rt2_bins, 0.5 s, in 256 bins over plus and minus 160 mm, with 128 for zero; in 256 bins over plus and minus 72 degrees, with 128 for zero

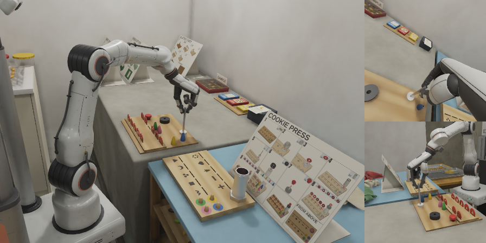R 671 158 961, -1 1 -100, 91 -42 -1, 0, tips 21 55 176, 23 81 178, 9 62 96, -14 57 86, -30 57 77. Base. Camera -196 -792 1520, 60 67 -44, 76 -65 6

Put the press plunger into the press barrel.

0 128 128 137 128 128 128 255 128 128 128 128 128 128 128 128 124 128 129 126 127 129 125 128 128 128
